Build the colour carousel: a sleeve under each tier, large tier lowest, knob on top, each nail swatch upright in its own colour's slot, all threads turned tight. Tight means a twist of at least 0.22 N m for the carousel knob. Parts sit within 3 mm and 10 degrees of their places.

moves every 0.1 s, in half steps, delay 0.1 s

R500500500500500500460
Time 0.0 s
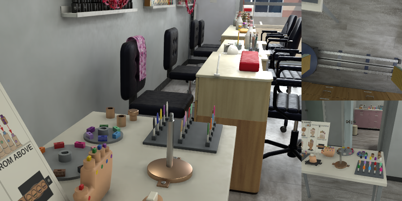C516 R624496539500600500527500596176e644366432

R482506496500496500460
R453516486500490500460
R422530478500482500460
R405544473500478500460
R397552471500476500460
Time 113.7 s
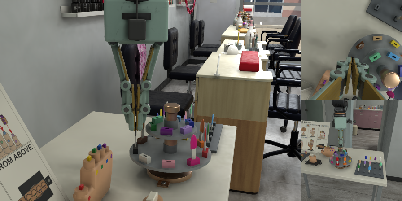C516 R494562425500600500600500508002e562385398

hold
R500500500500500500510
R500500500500500500507
hold
hold
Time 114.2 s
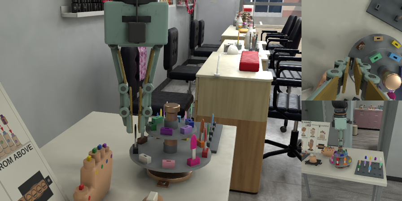C516 R494563426500600500600500508016e562386398

R501494499500502500500
R500466500500504500500
R502432504500506500500
R506408525500510500500
R513416553500514500500
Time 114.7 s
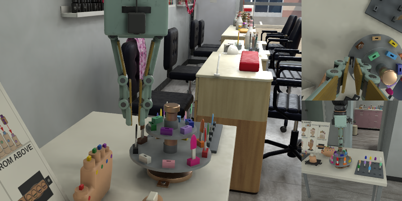C516 R494556426500600500600500506013e566382397

R522462584499514499500
R528510604499516499500
R528544615499516499500
R530548614501516499500
R531546612503516500500
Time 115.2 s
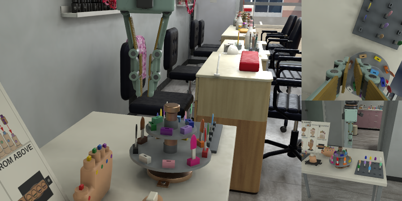C516 R499549447500600499600500493013e572381407

R530548614503516500500
R530546614503516500500
R527544611504516498500
R525542596504514498500
R522534576506510500500
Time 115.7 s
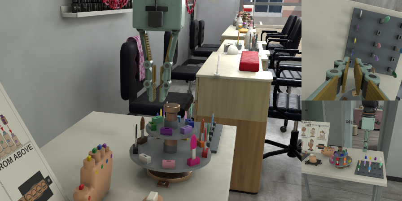C516 R507561475500600498598500479013e571391427

R514526546506506500500
R506518522506504500500
hold
hold
hold
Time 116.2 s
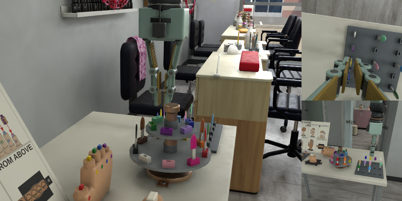C516 R510567486500600499596500474013e571396434

hold
R500524500500500500500
R500542500
R499540501
R500516500500500500487
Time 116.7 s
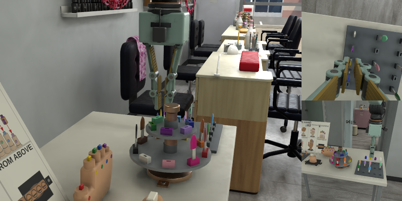C516 R510571486500600500597500474013e569398435

hold
R500502500
hold
R500496500
R500468500500496500500
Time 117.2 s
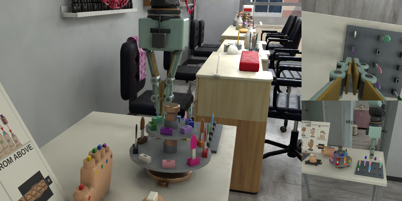C516 R510573486500600500597500474002e568399436

R500434497501486501500
R504410484500460500500
R508410466500436500500
R515438437499422499500
R521468412499420499500
